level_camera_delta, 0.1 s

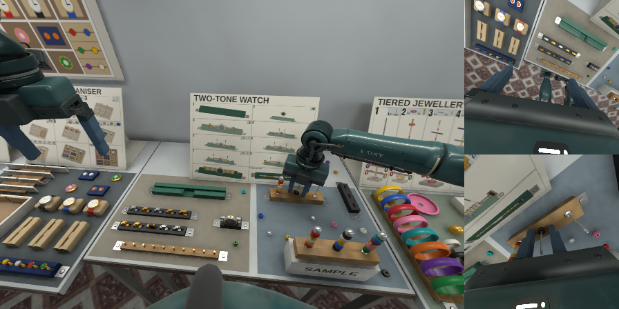R 205 452 362, 0 100 1, 90 0 -44, 30. L -300 204 257, 0 100 1, 99 0 11, 110. Base. Camera 493, 0 64 77, 100 0 0

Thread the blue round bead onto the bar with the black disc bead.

R500499500500500500501 B500500500
